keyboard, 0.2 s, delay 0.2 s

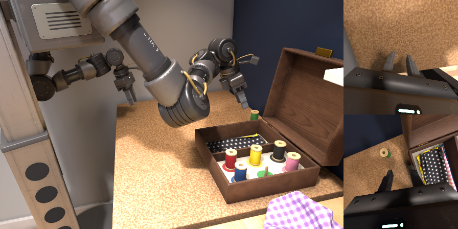R 234 339 765, 38 92 2, 8 0 -100, 43. L -199 389 961, 24 97 -3, -15 0 -99, 31. Camera 461, -3 44 90, 100 6 0

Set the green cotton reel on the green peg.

R> d30 f14 w11
